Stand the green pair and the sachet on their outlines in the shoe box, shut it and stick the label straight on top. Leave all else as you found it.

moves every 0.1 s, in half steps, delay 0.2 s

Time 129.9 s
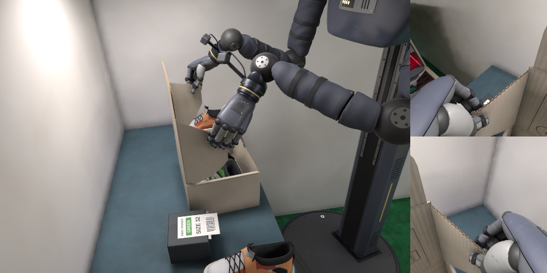C531 R482605498466588467431500572000t516541624i520555625m503551625r489548620l472550610e578598533 L500604415455588516534501594000t517458624i518446625m505448625r488451620l473450609e592582384

R518506473498514503500e492498501 L506508532500486503500
R522512481498508506500t499529485i497481492m501493497e512502507 L513514525500490507500
R530520493497502510500e536504515 L525522517497496510500
R534526501496500515500 L533528513498500513500t502469484i503518492m500509495r500501499
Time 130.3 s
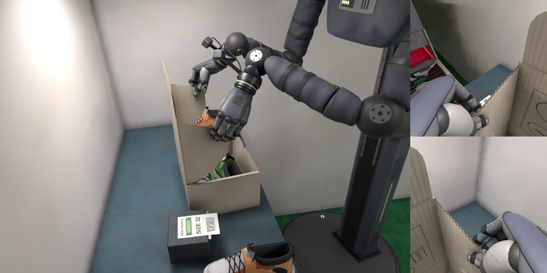C531 R486605492460587472441499581000t519541624i523555625m503549624r488547619l472550610e578597533 L500605422451587510522502598000t517458624i517445625m505448625r488451620l473450609e590584392

R535530507496500515500t498529485i503482491m502492495 L534532511499502514500
R532532507496500515500 L533534510498502513500
R531534506496498515500 L531538509496502515500t500469484
R528534503495498516500t493529485i496484493m500495498 L530540510496502515500
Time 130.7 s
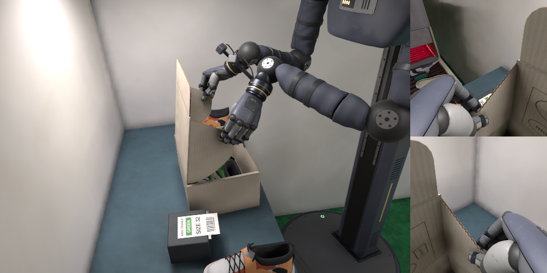C531 R493611493450582471442494582000t520541624i522555625m504549624r488547619l472550610e590598538 L507610424442581507520506598000t517458624i517445625m505448625r488452619l473450609e598588391

R529534502495498516500i494484493m500497499e555494517 L528542509498502513500e533510493
R524532501496498515500e550492513 L525542507498502513500e528508493
R519526502499498512500t492528485i496480491m500495497 L518534503497502510500t499469484i502519491
R512518501498498509500 L510524503499502504500
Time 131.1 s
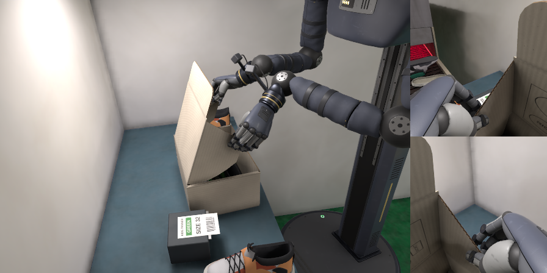C531 R499618494441574468443490582000t521542624i523556625m505549624r488547619l472550610e602597542 L513617425432574505519511598000t517458624i517445625m505448625r488452619l473450609e606591390

R504512501 L503514502
Rt494527486m501492496 L499504504500502500500t493468483i494516493m499504498
hold
Rt493527486i502479490 Lt492467483i494517493
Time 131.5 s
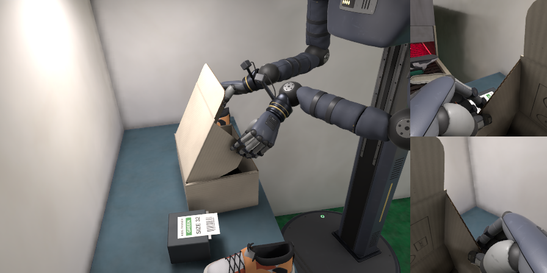C531 R501621494437570468444487582000t519542623i517555625m504550624r488547619l472550610e605596544 L515621425429571504518513598000t523459625i527446625m505452623r488452619l473450609e608591390

Lt493469484i498520491
R500502497
Rt491528485i499482492m500494496 L498504499
L497506498
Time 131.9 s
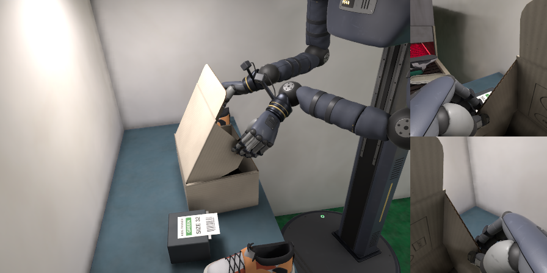C531 R501621495437571468444487582000t520542624i521555625m505549624r488547619l472550610e605596543 L515621426429571504519513597000t519457624i520444626m503449624r488452619l473450609e608591390

Lt493471484i499521490m501507497
L498504499
hold
hold
